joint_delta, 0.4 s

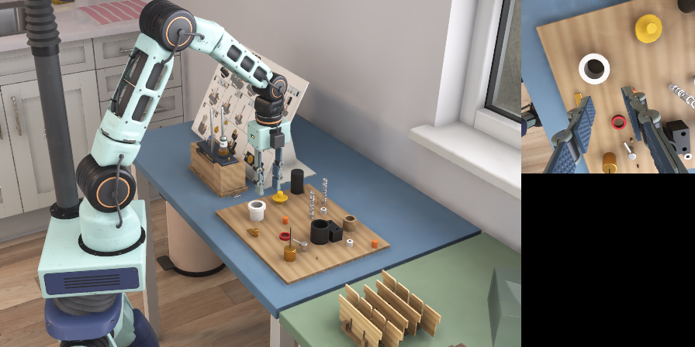R joints -21 22 11 109 -5 49 -79, 420 230 118, 0 1 -100, 91 41 0, 39. Torso joints 409. Base. Camera 188 -1323 1001, 12 87 -48, 99 -13 1

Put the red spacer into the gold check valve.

R565537465527503435402500
